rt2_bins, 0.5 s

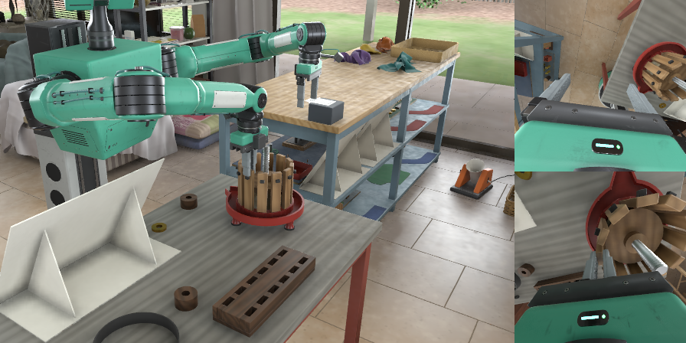R 530 17 186, 1 0 -100, 22 98 0, 11. L 559 378 304, 0 -1 -100, 0 -100 1, 110. Base. Camera 1111 -1149 768, -39 82 -41, 90 44 2

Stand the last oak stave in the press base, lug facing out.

0 128 128 125 128 128 128 181 128 128 128 128 128 128 0 128 128 128
